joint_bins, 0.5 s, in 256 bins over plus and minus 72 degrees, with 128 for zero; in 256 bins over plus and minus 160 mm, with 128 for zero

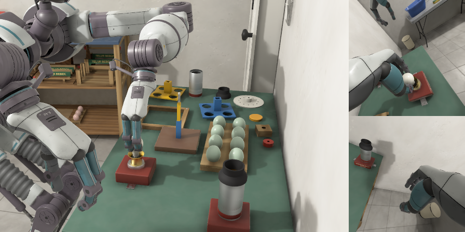R joints 118 106 -64 115 -99 74 -150, 535 -660 234, 0 0 -100, 94 -34 0, 56, tips 21 20 153, 30 96 155, 6 96 155. L joints 132 12 -91 110 86 -53 16, 543 -280 118, 1 0 -100, -10 100 0, 36, tips 22 -27 153, 31 -85 155, 6 -82 155. Torso joints 293. Camera 812 -1172 660, -15 88 -45, 98 18 1

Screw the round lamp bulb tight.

128 128 128 128 128 128 128 119 128 128 128 128 128 128 128 128 128 115 118 142 103 171 98 31 46 128 128 128 128 128 128 128 128 128 127
